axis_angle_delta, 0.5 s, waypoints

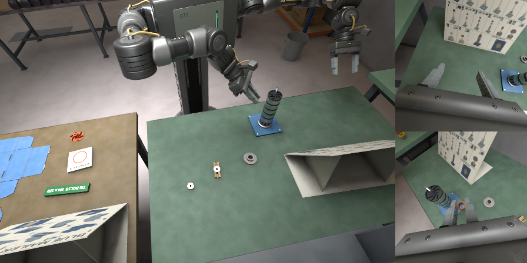R 500 106 241, 44 55 -71, 78 -62 1, 18. L 460 551 216, 70 -12 -70, -17 -99 0, 76. Base. Camera 961 -241 790, -57 13 -81, 29 95 -5

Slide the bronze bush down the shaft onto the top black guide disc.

right position: -2.4 9.4 4.0; rotation: 0.03 0.02 1.00 12.4; gripper: 0.0
left position: 0.0 0.0 0.0
